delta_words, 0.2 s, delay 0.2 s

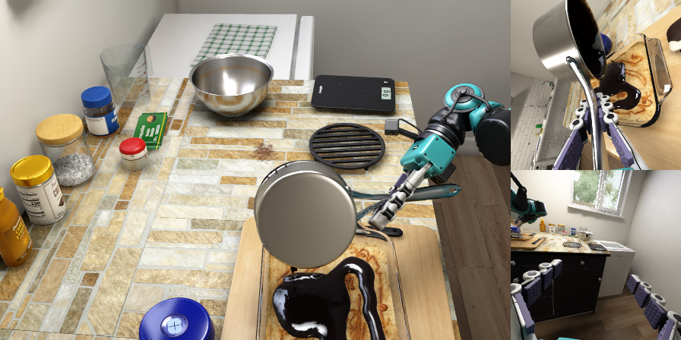R 885 640 947, -90 7 43, 43 6 90, 116. L 179 641 649, -65 42 -64, -19 72 67, 7. Camera 799, -3 63 78, 100 4 0

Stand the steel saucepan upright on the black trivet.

R right 0 tipaway 0 L right 1 down 1 near 1 tipnear 5 cw 1 tipleft 1 close 7
